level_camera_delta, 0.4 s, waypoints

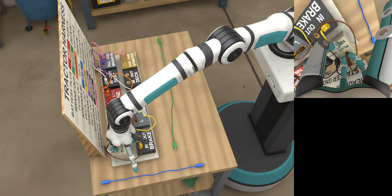R -150 1083 493, -9 100 -2, -98 -9 -18, 34, tips 0 -25 146, 113 -36 129, 12 22 145, -11 22 146, -109 -35 132. Base. Camera 1171, -4 84 55, 100 5 0

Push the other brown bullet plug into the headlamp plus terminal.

R509503502500500500527t500481500i499500500m495515495r501512495l496499496 B500500500
